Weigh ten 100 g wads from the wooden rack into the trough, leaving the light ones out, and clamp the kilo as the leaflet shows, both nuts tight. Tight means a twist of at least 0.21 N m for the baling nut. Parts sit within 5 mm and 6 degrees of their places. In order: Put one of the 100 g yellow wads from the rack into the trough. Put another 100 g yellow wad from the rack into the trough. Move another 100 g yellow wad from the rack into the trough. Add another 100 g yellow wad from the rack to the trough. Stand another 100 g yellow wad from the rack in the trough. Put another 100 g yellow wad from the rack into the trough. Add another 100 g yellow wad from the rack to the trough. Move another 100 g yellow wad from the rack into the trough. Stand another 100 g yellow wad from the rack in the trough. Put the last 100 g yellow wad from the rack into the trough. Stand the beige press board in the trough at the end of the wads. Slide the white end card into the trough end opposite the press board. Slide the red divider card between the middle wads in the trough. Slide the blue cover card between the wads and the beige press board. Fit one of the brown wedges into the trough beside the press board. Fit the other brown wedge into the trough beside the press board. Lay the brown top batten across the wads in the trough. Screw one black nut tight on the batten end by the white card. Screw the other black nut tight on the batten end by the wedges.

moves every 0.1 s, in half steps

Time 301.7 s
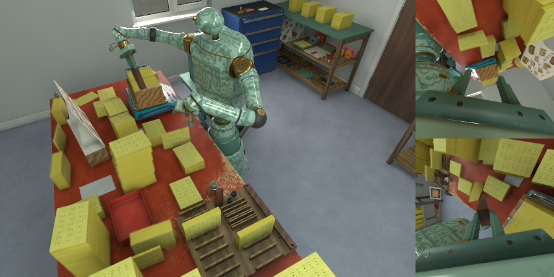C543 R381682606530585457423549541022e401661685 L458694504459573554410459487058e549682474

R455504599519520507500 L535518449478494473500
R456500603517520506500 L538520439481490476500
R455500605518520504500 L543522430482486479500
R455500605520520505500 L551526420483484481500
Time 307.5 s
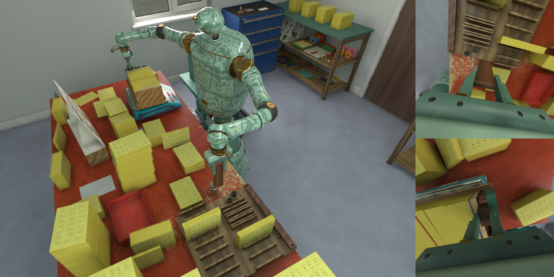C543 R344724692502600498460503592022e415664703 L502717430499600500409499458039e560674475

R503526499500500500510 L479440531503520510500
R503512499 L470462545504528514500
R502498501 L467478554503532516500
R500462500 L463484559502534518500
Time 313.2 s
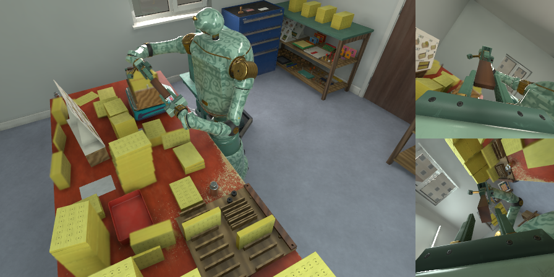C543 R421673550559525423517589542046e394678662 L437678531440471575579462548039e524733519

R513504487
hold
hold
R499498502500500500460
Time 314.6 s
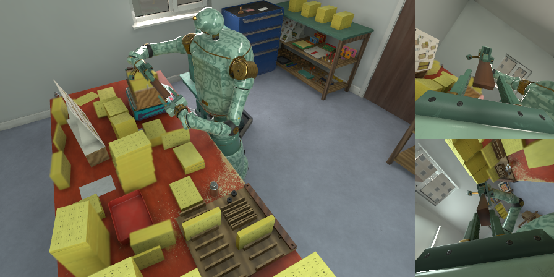C543 R422674549559525423517589543022e393679661 L437678531440471575579463549058e524733519

L500500500
L514506484
L539518454
R486492516 L547524442496498492500
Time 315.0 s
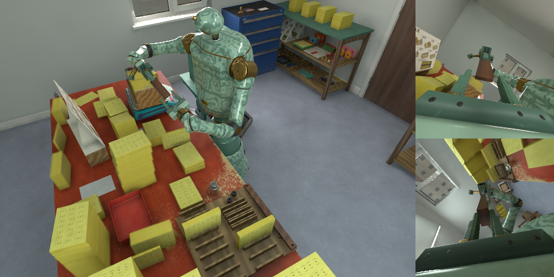C543 R422674549559525424517589543022e393679661 L442681525440472575578462549058e527733517

R461482546 L535520453489494482500
R446486566504500506500 L521514471484490473500
R447506562516498514500 L513514481481488468500e538478458
R450520548526498522500 L513514481481488468500
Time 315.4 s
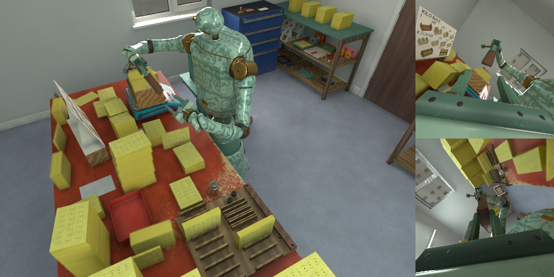C543 R411673562557535426511586549022e395675669 L446684518430494572566454560058e537729508

R454528541529498525500 L512514477481488468500
R454532541529498525500 L512514477481488468500
R451532542529498525500 L513512481481488470500
R451530542531500526500 L515512482481488470500
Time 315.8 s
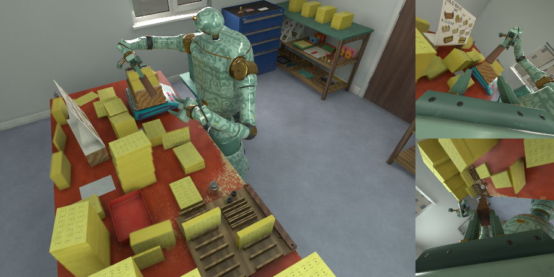C543 R402679569551557435497576565022e395669671 L448687514426517565550450570058e544721497

R453530543531500528500 L515514480481488468500
R453530543529498527500 L516512478481488468500
R451530542529498525500 L516512478481488468500e514448460
R451528544531498526500 L515510480481488468500
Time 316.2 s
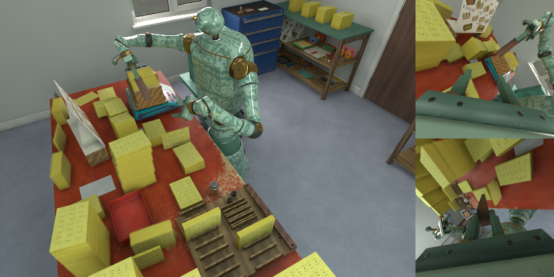C543 R392686579538578451484558580022e395665671 L452690510428543554531451581058e549710487

R451526549531498528500 L518510479481488470500
R456524555529498527500 L520508479483488471500
R459518562529500525500 L521508482483488469500
R464512572526498522500 L519506483483488469500
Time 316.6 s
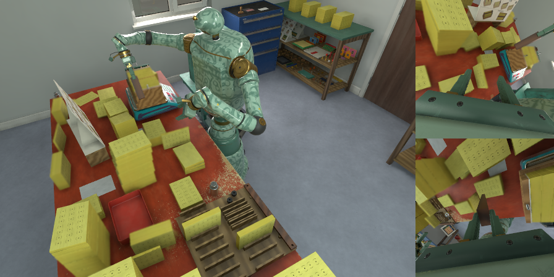C543 R382691590522593470474535590022e395661671 L455693505436566540513457589058e550698480

R471506579516498514500 L518504485483486471500
R478502588510498508500 L520502486486482474500
R483496598507498505500 L520500486488478479500
R487492604507496505500 L522498486489476482500
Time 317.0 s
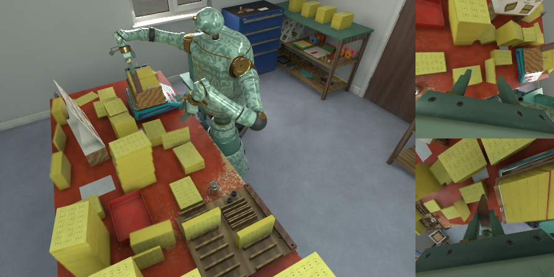C543 R376691612515597479470525592022e400660682 L460694501447582522490468594058e550687476

R491490607507496505500 L521496488489474482500
R492488609507498505500 L521496488490474480500
R491488611507498505500 L520496490490476480500
R491488613507496505500 L520494490489476482500
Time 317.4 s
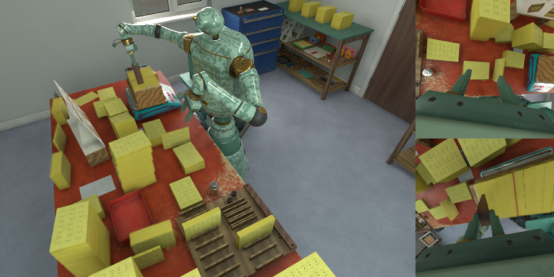C543 R374689636512598484467519592022e409660696 L464693499457590506468478592058e549679474

R491488611505496504500 L522494491489476482500
R491488611505498504500 L524494491490476480500
R491488611507498505500 L522492491490476480500
R491488613507498505500 L522492493489476482500
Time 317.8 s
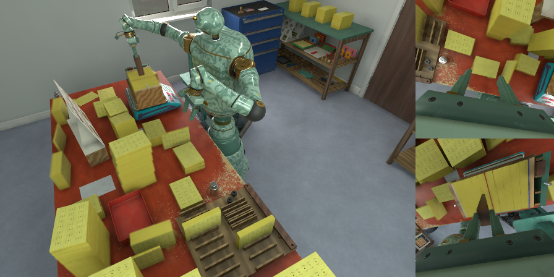C543 R373686660509599487464515592022e419661706 L469692497470595492449491586058e546670472

R491490611507496505500 L522494493490476480500
R491490611507496505500e541492527 L519494494493480485500
R489488611507498505500e542484525 L510496497496490492500
R491486613506498506500e537478521
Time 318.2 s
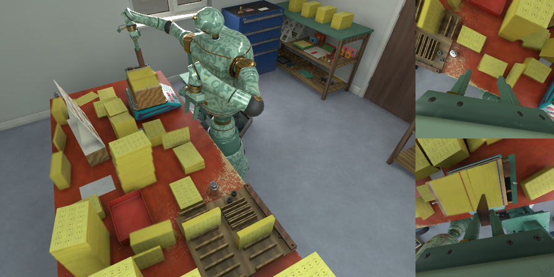C543 R371684684506599491462510592022e428660712 L472691496480597485439500579058e543663472

R491488613506498506500e532480517
R491494600507498505500e530482512
R493506580505498504500e520488509
R495524551505498504500e520496509
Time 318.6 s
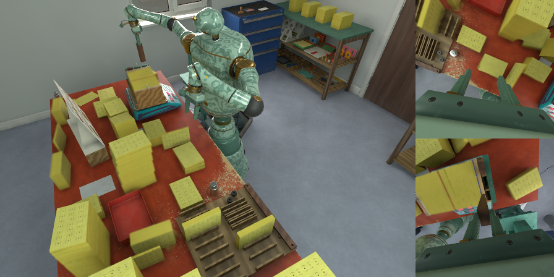C543 R369685703503600495460506592022e434656715 L472691495480597485439500579058e543664472

R497540522
R500538506
R500518500
hold
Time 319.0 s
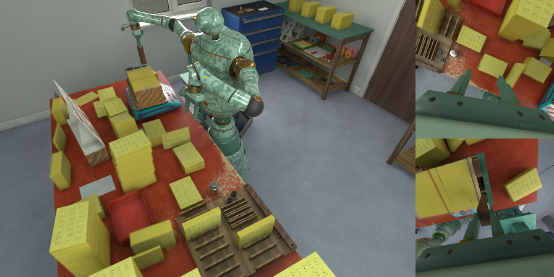C543 R369691705502600496460504592022e436657717 L472691495480597485439500579058e543664472

hold
R502510501
R501522503
R501522503
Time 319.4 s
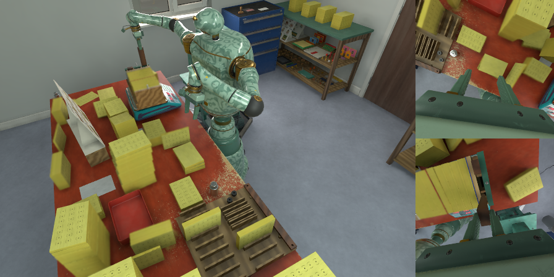C543 R369693705502600496460504592022e437658717 L472691495480597485439500579058e543664472

R500518500
R501518498
R503516499
R502510501
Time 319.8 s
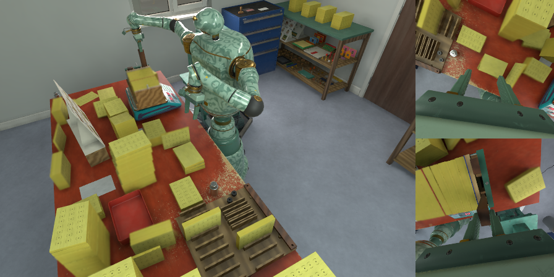C543 R369698705502600496460504592022e438659717 L472691495480597485439500579058e543664472

hold
hold
hold
R501530496
R501560496
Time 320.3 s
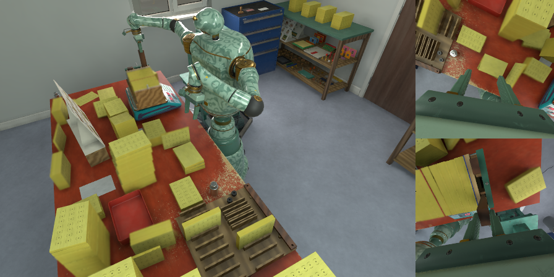C543 R369701705502600496460504592022e438660718 L472691495480597485439500579058e543664472

R501572496e507522505
R503570497e505522504
R504562495e508516503
R504554495
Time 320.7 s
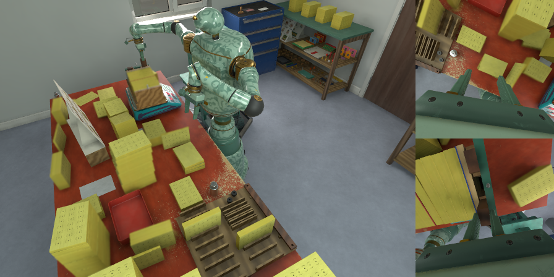C543 R369716704502600496460504592022e439664718 L472691496480597485439500579058e543664472

R502546494
R503542497
R503534497
R503524499498500499510
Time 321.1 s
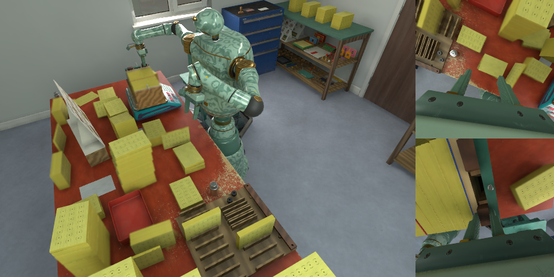C543 R370725703502600496460504592022e440665718 L472691496480597485439500579058e543664472

R501514498
R501504498
hold
R501498498
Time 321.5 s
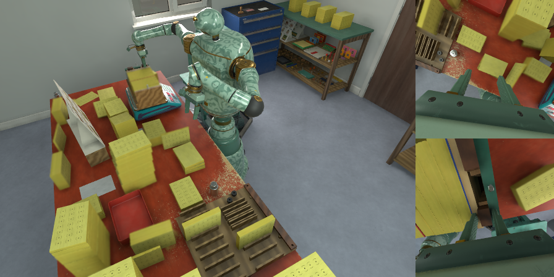C543 R370727703502600496460504592032e439665718 L472691495480597485439500579058e543664472

R501466498
R501430498e506494502
R506420487e504492501
R512432470500502500500
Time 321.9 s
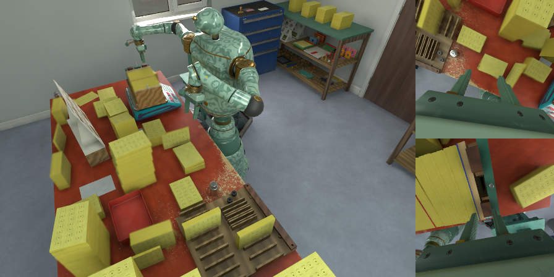C543 R370715702502600496460505592032e440663718 L472691495480597485439500579058e543664472

R520460441502506501500
R526484414501510498500
R532496401501512498500e492496497
R533500397500512500500
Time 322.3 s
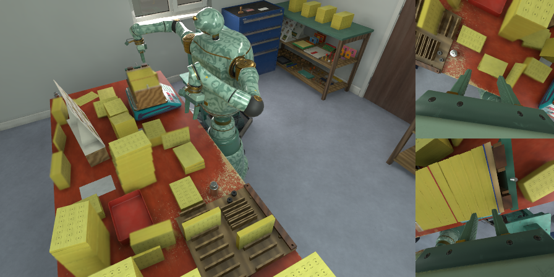C543 R375710686501600497466503594032e440661718 L472691495480597485439500579058e543663472

R534500395500510500500
R534502395501510498500
R534502395501510498500
R534500395500512500500e452508475
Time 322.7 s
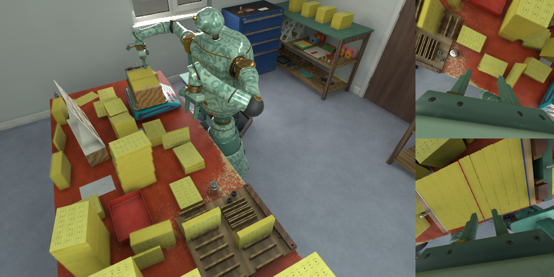C543 R382710663501600498474502596032e433659715 L472691495480597485439500579058e543663472

R534500395500512500500
R533500397500510500500
R534502395498510499500
R534500395498510499500
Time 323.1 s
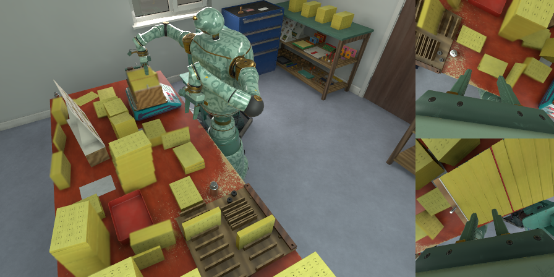C543 R389711641500600499482501598032e420662707 L472691495480597485439500579058e543663472

R533500397500510500500
R533500397500512500500
R532500397500512500500
R532500397500510500500
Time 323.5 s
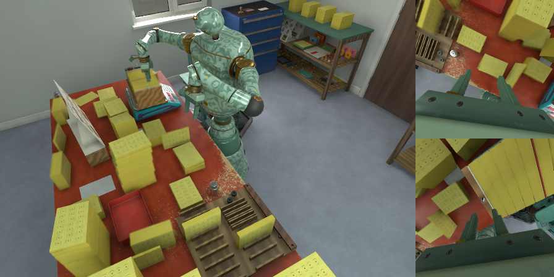C543 R396711618500600499490501600032e404666690 L472691495480597485439500579058e543663472

R533500397500510500500
R531502405500510500500
R520500441
hold
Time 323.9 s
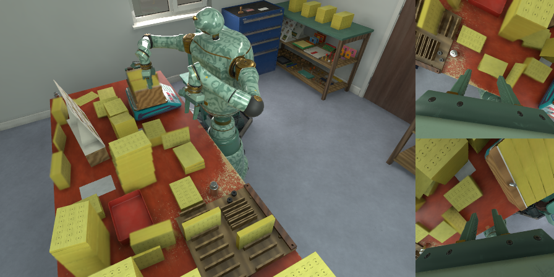C543 R402711599500600500496500600032e395667670 L472691495480597485439500579058e543663472

hold
R499500502
R500500500500502500500
hold
